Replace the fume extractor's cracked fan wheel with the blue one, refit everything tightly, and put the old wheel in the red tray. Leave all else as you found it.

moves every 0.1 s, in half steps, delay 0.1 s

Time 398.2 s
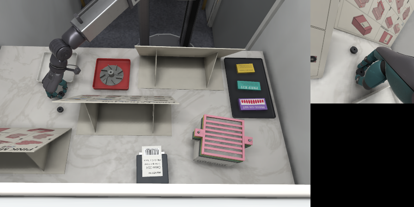C567 R398721357500600500437500422019t515530622i524563623m506566623r492530576l482532568e430666398

R502470500t501508498i499494499m500494498r500499496l502500496
R500478498t501509497r500499496l501499496
R500490498t501510497m500494498r500499496l501499496
Rr500499496l500499496
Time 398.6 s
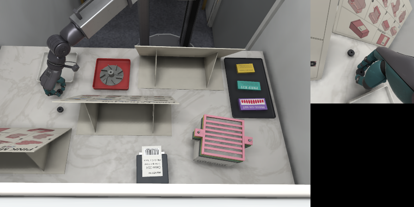C567 R398716357500600500437500422018t515530622i523562623m506565623r492529572l484531563e430661398

hold
Rr500499496
R504482498r500500496l501501499
R512452496
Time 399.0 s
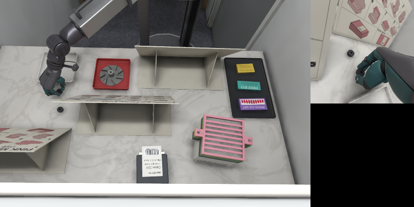C567 R398716357500600500437500422018t515530622i523561623m506565623r492528568l483530559e430661398

R526428491500498500500
R546420488500496500500t500510497r500500497l500501499
R563420482500494500500t500511497m500494498
R573426478500494500500t500512496i500496499m500493497
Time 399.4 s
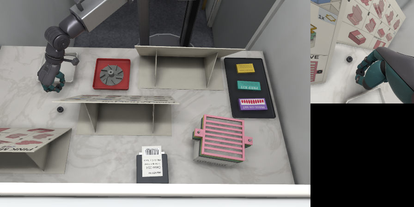C567 R403702356500600500438500421017t515530622i523561622m506565623r492528566l484531557e435649398

R577430479500494500500t501514495i500495499m500492497r500501498
R579434479500494500500t501514495i499495499
R579434477500494498500m500491497
R579432477502494498500
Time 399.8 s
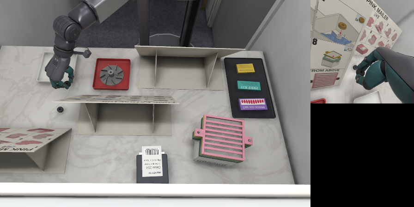C567 R419687351499600500442499419016t515531621i524560622m506565623r492529564l483531556e449636396

R579432479502492500500
R579434479500492500500
R577434477500494498500
R579434477500494498500
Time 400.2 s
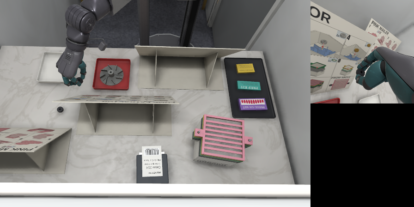C567 R437672347499600500446500416017t515531621i523560622m507565623r492529564l483531556e463624393

R579436475500492498500
R581440471500492498500
R583446467500490500500
R585452463500490500500
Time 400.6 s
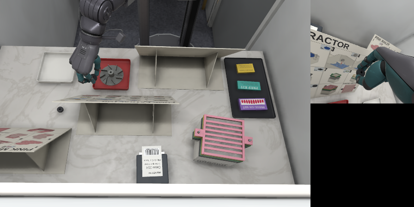C567 R454658342499600500451500413017t515531621i523561623m507565623r492529564l483531556e476612389

R585460459500490498500
R588466453500488498500
R588474449500486498500
R588484445500486498500
